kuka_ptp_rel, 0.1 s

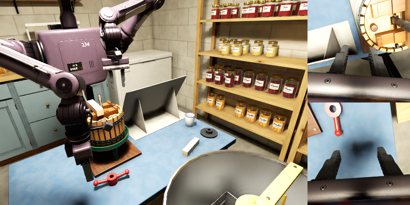R joints 109 22 -128 84 -61 21 -108, 549 -151 153, 0 0 -100, 98 -20 0, 64. L joints 145 33 -113 136 -63 37 -7, 315 94 325, 0 -1 -100, -33 -94 1, 35. Torso joints 674. Base. Camera 1048 -224 584, -75 52 -41, 59 81 -5

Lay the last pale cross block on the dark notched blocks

R: PTP_REL {A1 0.05, A2 0.04, A3 0.03, A4 0.11, A5 -0.03, A6 -0.03, A7 0.05}
L: PTP_REL {A1 -0.65, A2 1.26, A3 -4.38, A4 -1.64, A5 0.09, A6 -2.42, A7 -8.58}
L: GRIP(52.0)
